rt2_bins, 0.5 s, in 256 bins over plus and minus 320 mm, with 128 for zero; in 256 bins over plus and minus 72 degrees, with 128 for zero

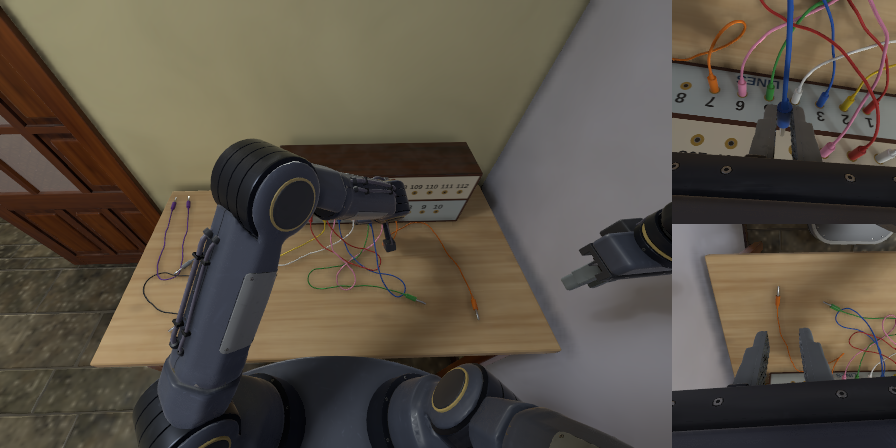R 238 -391 382, 11 1 -99, -10 99 0, 28. L 530 -97 174, 49 6 -87, -13 99 0, 13. Base. Head 0 52. Camera 47 -2 773, 61 0 -79, 0 -100 0

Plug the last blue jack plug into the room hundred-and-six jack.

0 128 128 128 128 128 128 189 146 125 125 128 128 121 255 128 128 128 128 128
